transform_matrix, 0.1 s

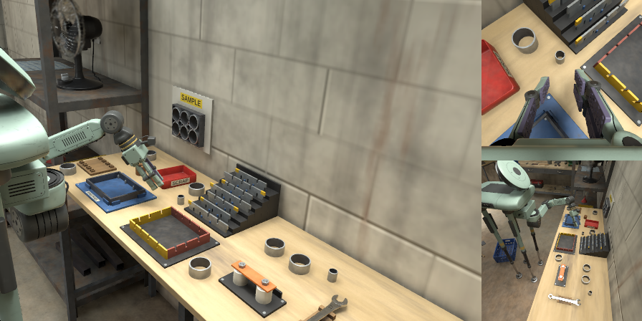R 645 121 85, 43 -40 -81, -67 -74 1, 42. Camera -44 -997 697, 65 67 -37, 74 -67 7
matrix: 0.602 -0.671 0.433 0.645 -0.539 -0.742 -0.400 0.121 0.590 0.008 -0.808 0.085; gripper: 0.042

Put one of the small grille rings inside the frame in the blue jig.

matrix: 0.507 -0.773 0.381 0.662 -0.617 -0.634 -0.465 0.108 0.601 0.000 -0.799 0.084
